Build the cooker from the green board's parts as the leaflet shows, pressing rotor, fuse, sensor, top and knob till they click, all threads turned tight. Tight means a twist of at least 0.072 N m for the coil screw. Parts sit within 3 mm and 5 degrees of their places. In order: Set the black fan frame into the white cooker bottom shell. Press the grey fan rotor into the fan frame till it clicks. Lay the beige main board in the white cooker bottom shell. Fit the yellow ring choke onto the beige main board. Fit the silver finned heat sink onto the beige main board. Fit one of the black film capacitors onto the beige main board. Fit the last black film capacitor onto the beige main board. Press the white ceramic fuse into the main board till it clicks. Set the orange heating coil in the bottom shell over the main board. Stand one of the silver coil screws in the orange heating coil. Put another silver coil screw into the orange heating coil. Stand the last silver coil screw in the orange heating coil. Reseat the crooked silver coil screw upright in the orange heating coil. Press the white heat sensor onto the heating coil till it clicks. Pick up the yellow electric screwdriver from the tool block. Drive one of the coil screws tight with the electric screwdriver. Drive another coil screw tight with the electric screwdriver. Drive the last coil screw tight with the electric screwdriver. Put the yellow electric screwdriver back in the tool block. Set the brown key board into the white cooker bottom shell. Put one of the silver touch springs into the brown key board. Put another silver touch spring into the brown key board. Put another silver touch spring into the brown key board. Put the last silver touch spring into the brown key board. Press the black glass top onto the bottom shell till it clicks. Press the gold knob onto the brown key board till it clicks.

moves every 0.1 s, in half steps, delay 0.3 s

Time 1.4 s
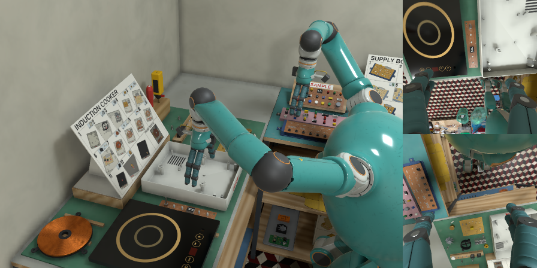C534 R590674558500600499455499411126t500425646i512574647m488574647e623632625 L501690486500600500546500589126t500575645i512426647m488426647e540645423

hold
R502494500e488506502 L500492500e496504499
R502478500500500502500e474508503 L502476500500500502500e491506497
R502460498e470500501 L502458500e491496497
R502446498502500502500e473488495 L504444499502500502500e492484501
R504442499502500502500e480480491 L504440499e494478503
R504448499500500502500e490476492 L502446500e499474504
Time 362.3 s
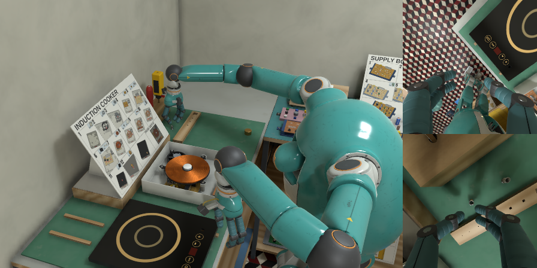C534 R470732620496600505576500566018t500482645i512517647m488518647e547671611 L517696425500600501457499590051t500535645i512467646m488466646e557644363

hold
R493514509500498500500
R486528519
R487534516
R492528508
R497524503
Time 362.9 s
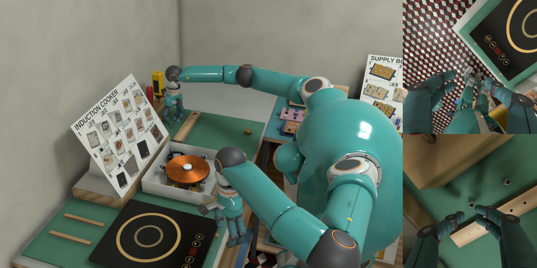C534 R469734621495600505575500566018t500482645i512517647m488518647e547672610 L517696425500600501457499590051t500535645i512467646m488466646e557644363

R498520501
R500512500
hold
hold
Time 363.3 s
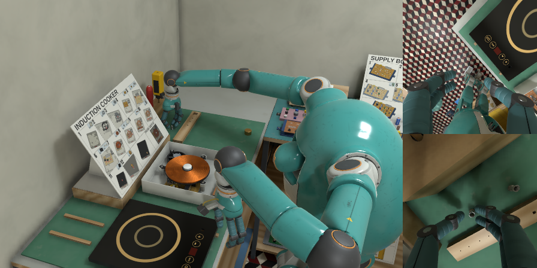C534 R467739623495600505575500566018t500482645i512517647m488518647e544674607 L517696425500600501457499590051t500535645i512467646m488466646e557644363

R500500500
Rt500503500i500496500m500495500
Rt500504500i500495500
Rt500504500i500495500m500495500
Rt500504500i500495500m500494500
Rt500504500i500495500m500495500
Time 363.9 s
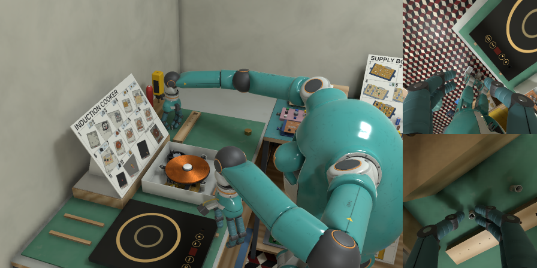C534 R467740623495600505575500566017t500482645i512516647m488517647e544675606 L517696425500600501457499590051t500535645i512467646m488466646e557644363

Rt500504501i500495500m500494500
Rt500504501i500495500m500494500
Rt500501500i500497500m500497500
Rt500503498i500498498m500497498
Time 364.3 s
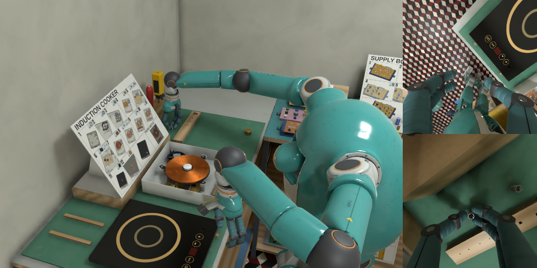C534 R467740623495600505575500566006t500487645i512510647m488510647e544675606 L517696425500600501457499590051t500535645i512467646m488466646e557644363

Rt500504497i500497498
R500496500t500507497i500496498m500496498
R500468500t500506498
R500436500
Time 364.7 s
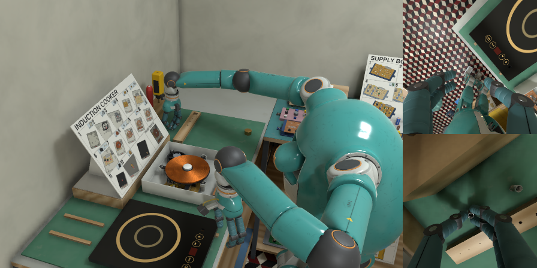C534 R467740623495600505575500566002t500488646i512507647m488507647e544675606 L517696425500600501457499590051t500535645i512467646m488466646e557644363

R502410499m500495499
R505404491500496500500
R522432465502480499500
R539468434501464497500
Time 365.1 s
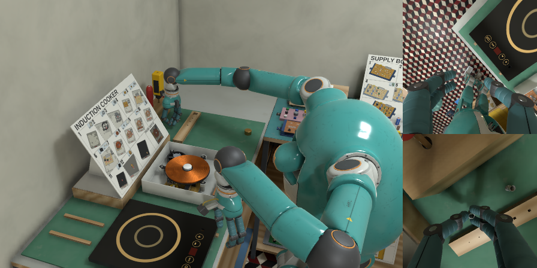C534 R467731623495600505575500566000t500490645i512507646m488507647e544669608 L517696425500600501457499590051t500535645i512467646m488466646e557644363

R553492415499452498500
R557496409499448498500
R560500405499448498500
R557502404498448496500
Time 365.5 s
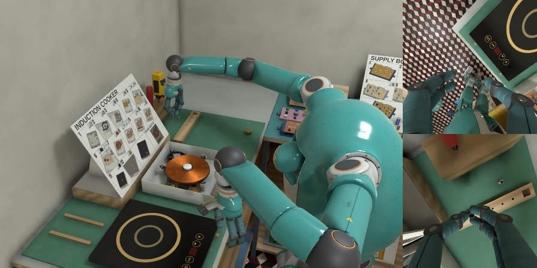C534 R471719615495600505565499576000t500490645i512507646m488507647e550665614 L517696425500600501457499590051t500535645i512467646m488466646e557644363

R557502404498446496500
R557500404498446496500
R557500404498446496500
R556502405499448498500
